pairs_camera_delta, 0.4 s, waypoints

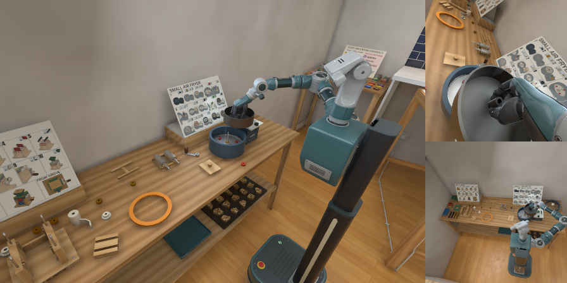R 158 -142 1336, -4 83 55, -99 1 -10, 12, tips 15 35 125, 24 64 126, 6 61 125, -10 43 56, -22 42 51. Base. Camera 815, 5 -83 -55

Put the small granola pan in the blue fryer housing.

position x=-58 y=+43 z=-29 rotation rx=+0.0 ry=-0.2 rz=+0.3 grip=-12 thumb thumb_x=+2 thumb_y=+20 thumb_z=-7 index index_x=-1 index_y=-11 index_z=-3 middle middle_x=+0 middle_y=-7 middle_z=-3 ring ring_x=+0 ring_y=-1 ring_z=+0 little little_x=+0 little_y=+0 little_z=+0 | base forward=+0 left=+0 turn_left=+0.0
